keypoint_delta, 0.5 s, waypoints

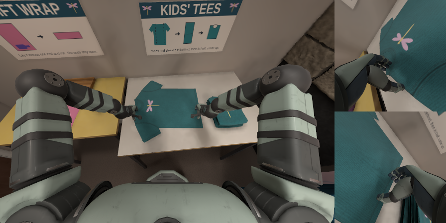R 205 641 410, -2 100 1, 1 -1 100, 57, tips 13 6 105, 17 77 106, 4 75 105, -10 76 102. L -217 646 404, 0 100 -1, -1 -1 -100, 62, tips 13 -3 105, 17 -79 105, 4 -76 105, -10 -76 102. Base. Head 0 56. Camera 677, 0 83 55, 100 0 0

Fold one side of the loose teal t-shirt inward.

R500500500500500496500499505t500497500i500498500m500501500r500499500 L500500501500499502500500493t500501500i500503501m500500500r500500500 E500500
